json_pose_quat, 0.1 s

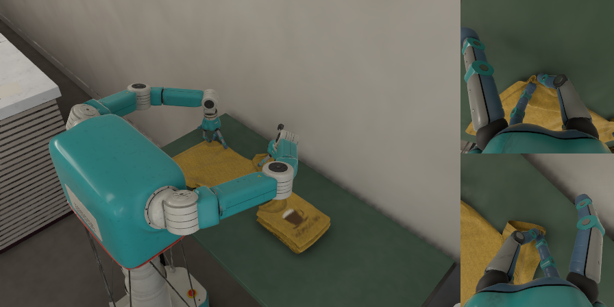R 647 -79 844, 28 51 -81, 6 -85 -52, 0, tips 0 -5 124, 75 0 122, 0 3 127, -75 0 121. L 550 201 813, 0 0 -100, 100 -2 0, 7, tips 0 9 123, 95 0 110, 0 -11 123, -96 0 109. Base. Camera -302 -843 1929, 51 55 -67, 73 -68 -1
{"right": {"position": [0.647, -0.079, 0.844], "rotation": [0.270, -0.952, 0.010, -0.146], "gripper": 0.000, "thumb": [0.000, -0.005, 0.124], "index": [0.075, 0.000, 0.122], "middle": [0.000, 0.003, 0.127], "ring": [-0.075, 0.000, 0.121]}, "left": {"position": [0.550, 0.201, 0.813], "rotation": [0.001, 0.714, 0.700, -0.001], "gripper": 0.007, "thumb": [0.000, 0.009, 0.123], "index": [0.095, 0.000, 0.110], "middle": [0.000, -0.011, 0.123], "ring": [-0.096, 0.000, 0.109]}, "base": [0.000, 0.000, 0.000]}

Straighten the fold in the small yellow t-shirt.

{"right": {"thumb": [0.000, 0.022, 0.103], "index": [0.076, 0.000, 0.122], "middle": [0.000, -0.039, 0.090], "ring": [-0.076, 0.000, 0.122]}, "left": {"position": [0.550, 0.202, 0.811], "gripper": 0.000, "thumb": [0.000, 0.004, 0.123], "index": [0.096, 0.000, 0.108], "middle": [0.000, -0.008, 0.124], "ring": [-0.097, 0.000, 0.109]}}
